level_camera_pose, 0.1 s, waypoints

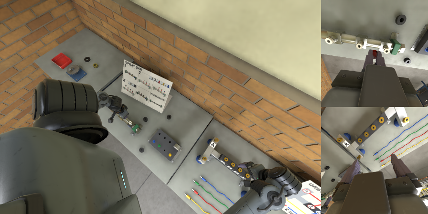R 429 735 -45, 0 100 0, 38 0 -92, 94. L -257 893 323, 0 100 0, 78 0 -63, 13. Base. Camera 1046, 0 91 40, 100 0 0
R607684239500600500538500408094 L436723331500600500578500437013 B500500500

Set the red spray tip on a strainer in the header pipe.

L418721343500600500577500436007 B501500500
